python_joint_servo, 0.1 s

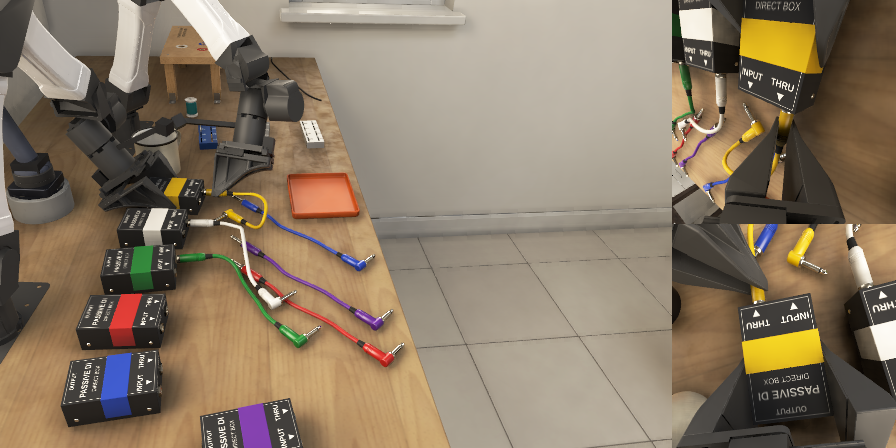R joints 84 23 115 41 125 -95, 229 26 22, 58 -3 -81, -3 -100 1, 65. L joints 28 20 112 37 56 27, 302 42 25, -12 -57 -81, 4 82 -58, 12. Camera 481 -829 548, 5 83 -56, 100 -2 5
right.servo_j([1.467, 0.393, 2.002, 0.709, 2.188, -1.656])
right.gripper.move(0.065)
left.servo_j([0.493, 0.357, 1.949, 0.641, 0.975, 0.477])
left.gripper.move(0.012)

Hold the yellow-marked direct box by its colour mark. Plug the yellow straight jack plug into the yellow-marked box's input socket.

right.gripper.move(0.055)
left.gripper.move(0.002)
